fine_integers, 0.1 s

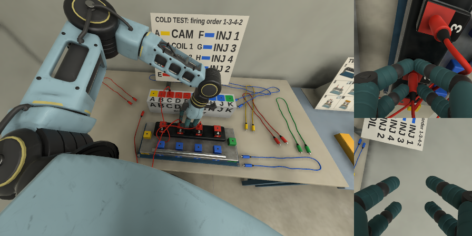R 510 -290 1238, 70 69 -21, 9 21 97, 30, tips 19 -23 131, 19 23 131, -19 23 131, -19 -23 131. L 371 104 935, -16 23 -96, -82 -57 0, 0, tips 19 7 129, 19 -6 129, -19 -12 130, -19 12 130. Base. Head 25 58. Camera 116 27 1392, 48 22 -85, 42 -91 0
51040,-29015,123770,7217,19682,15342,3037,1857,-2343,13091,1857,2314,13122,-1857,2313,13122,-1857,-2312,13123,37053,10397,93502,-26484,13816,3723,0,1856,659,12907,1857,-562,12912,-1857,-1229,13002,-1857,1232,12996,0,0,0,4300,10132

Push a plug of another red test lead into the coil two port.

51019,-29020,123751,7213,19685,15335,3007,1857,-2312,13018,1857,2274,13130,-1857,2274,13130,-1857,-2273,13131,37039,10379,93662,-26456,13803,3769,3009,1856,2346,13133,1857,-2327,13113,-1857,-2529,13102,-1857,2532,13096,-1,8,-1,4300,10132
